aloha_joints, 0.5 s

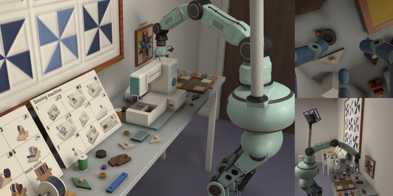R joints 24 56 60 7 63 -153, 566 -245 101, -7 9 -99, -58 81 11, 53, tips 0 -34 146, 30 17 147, -30 17 147. Torso joints 285. Base. Camera -307 1695 817, 41 -82 -39, -89 -45 0
[0.417, 0.985, 1.042, 0.117, 1.098, -2.671, 0.37, 0.000, -0.034, 0.146, 0.030, 0.017, 0.147, -0.030, 0.017, 0.147, 0.285, 0.000, 0.000, 0.000]

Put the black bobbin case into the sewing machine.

[0.388, 0.999, 1.062, 0.054, 0.969, -2.736, 0.37, 0.000, -0.034, 0.147, 0.030, 0.017, 0.147, -0.030, 0.017, 0.147, 0.285, 0.000, 0.000, 0.000]
